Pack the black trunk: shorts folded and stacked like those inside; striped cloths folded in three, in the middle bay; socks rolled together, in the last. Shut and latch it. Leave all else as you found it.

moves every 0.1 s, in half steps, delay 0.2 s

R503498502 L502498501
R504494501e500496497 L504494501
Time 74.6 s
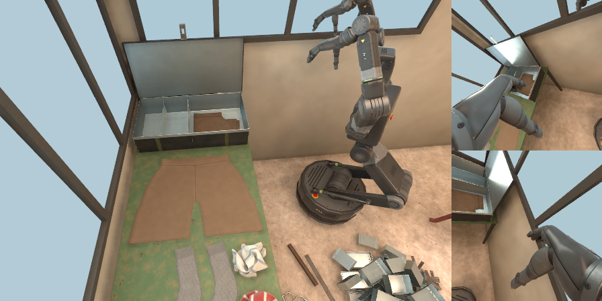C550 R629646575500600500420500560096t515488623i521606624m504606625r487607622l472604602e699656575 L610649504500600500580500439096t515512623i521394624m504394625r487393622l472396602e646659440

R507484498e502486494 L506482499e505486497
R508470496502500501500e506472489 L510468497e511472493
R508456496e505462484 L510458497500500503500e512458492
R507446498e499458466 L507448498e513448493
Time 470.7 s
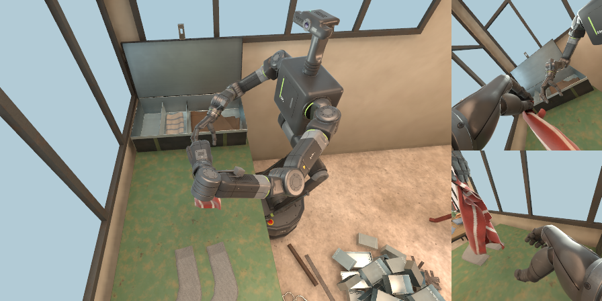C550 R475718441513566426408480466068t515505624i521588625m504588625r487589622l473588609e514724554 L479671387489585552518553417000t516457626i523445627m504449627r488453622l473451609e550676363

hold
hold
hold
hold
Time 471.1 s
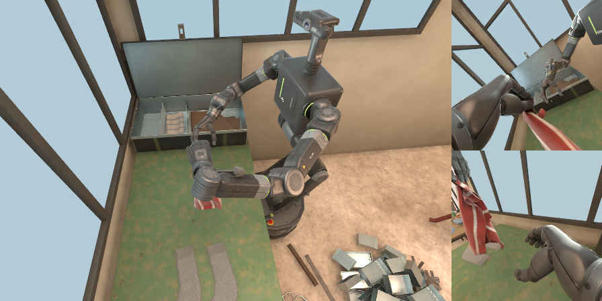C550 R475718441513566426408480466068t515505624i521588625m504588625r487589622l473588609e514724554 L479671387489585552518553417000t516457626i523445627m504449627r488453622l473451609e550676363

hold
hold
hold
hold
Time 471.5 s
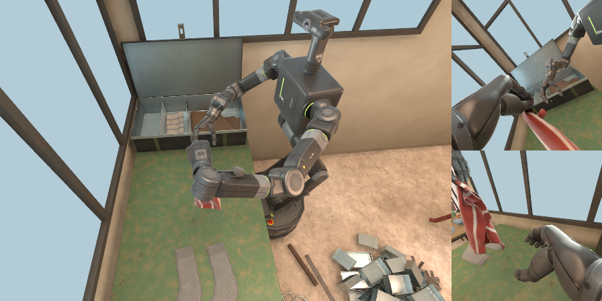C550 R475718441513566426408480466068t515505624i521588625m504588625r487589622l473588609e514724554 L479671387489585552518553417000t516457626i523445627m504449627r488453622l473451609e550676363

hold
hold
hold
hold
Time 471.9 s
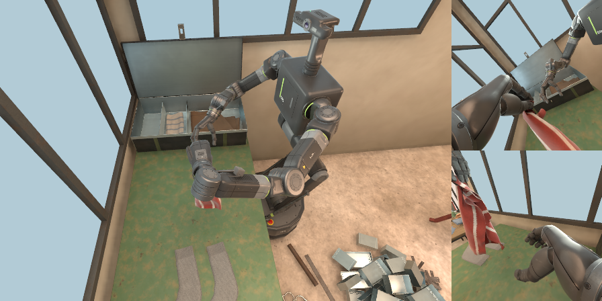C550 R475718441513566426408480466068t515505624i521588625m504588625r487589622l473588609e514724554 L479671387489585552518553417000t516457626i523445627m504449627r488453622l473451609e550676363

hold
hold
hold
hold
hold
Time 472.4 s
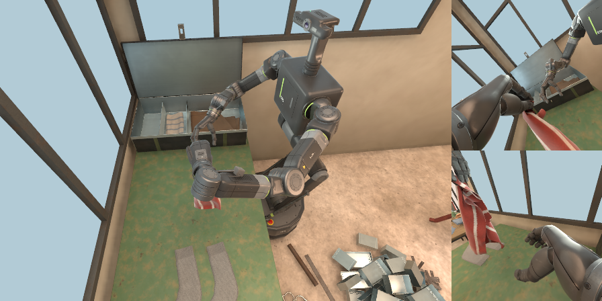C550 R475718441513566426408480466068t515505624i521588625m504588625r487589622l473588609e514724554 L479671387489585552518553417000t516457626i523445627m504449627r488453622l473451609e550676363

hold
hold
hold
hold
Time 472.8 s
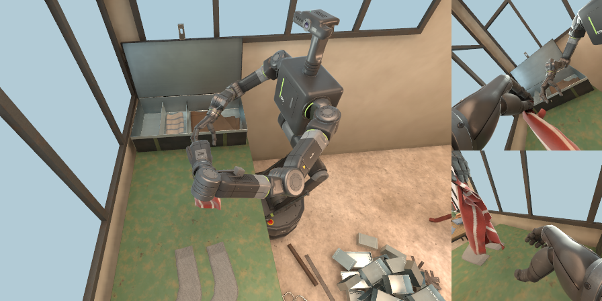C550 R475718441513566426408480466068t515505624i521588625m504588625r487589622l473588609e514724554 L479671387489585552518553417000t516457626i523445627m504449627r488453622l473451609e550676363

R503502492498498499500
R508506481497496495500
R511514463495496491500
R513518454492494488500
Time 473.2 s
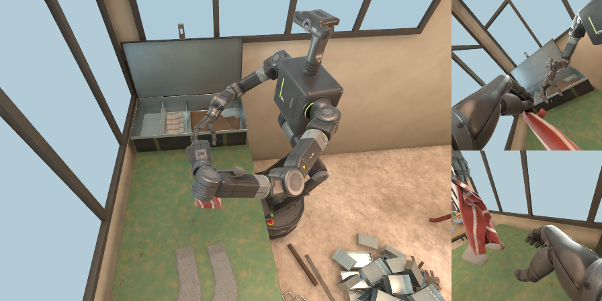C550 R475718440514565426408480465068t515505624i521588625m504588625r487589622l473588609e514724554 L479671387489585552518553417000t516457626i523445627m504449627r488453622l473451609e550676363

R515520448493494487500
R514520450493494487500
R515520448493494487500
R516520451492494488500
